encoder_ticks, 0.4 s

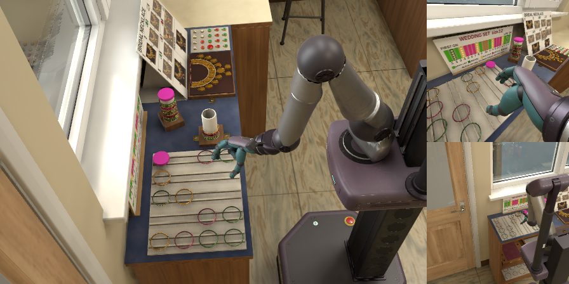R joints -19 33 -19 142 17 -43 56, 465 -26 140, 51 27 -82, 56 -82 8, 69, tips 15 5 125, 24 89 125, 6 88 125, -9 41 66, -21 39 59. Torso joints 766. Base. Camera 451 798 1297, 3 -62 -78, -100 3 -6
1832,2427,1833,3659,2246,1560,2683,69,15,5,125,24,89,125,6,88,125,-9,41,66,-21,39,59,766,0,0,2048

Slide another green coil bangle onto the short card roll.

1745,2626,1941,3625,2327,1400,2723,69,15,5,125,23,89,125,6,89,125,-10,41,66,-21,39,59,766,0,0,2048
